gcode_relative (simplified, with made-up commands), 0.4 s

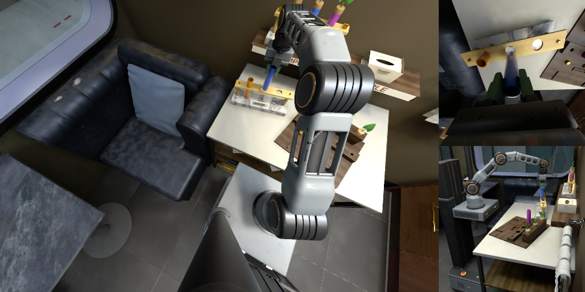R 573 245 234, 0 0 -100, 19 -98 0, 28. Base. Camera -10 194 701, 33 17 -93, 47 -88 0

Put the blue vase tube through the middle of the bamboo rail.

G91 G1 X6.1 Y3.9 Z-2.5 A-0.1 B0.0 C0.8 S25.2
